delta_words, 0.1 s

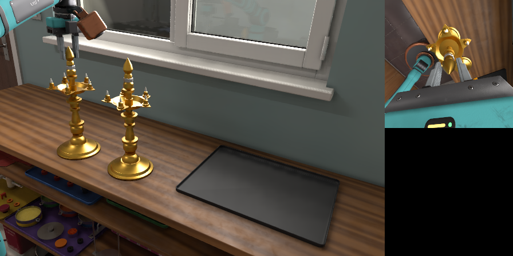R -400 256 1080, 0 100 0, 68 0 73, 36. Base. Camera 622, 2 42 91, 100 -6 0

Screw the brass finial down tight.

R right 0 ccw 26 open 8 B500500500
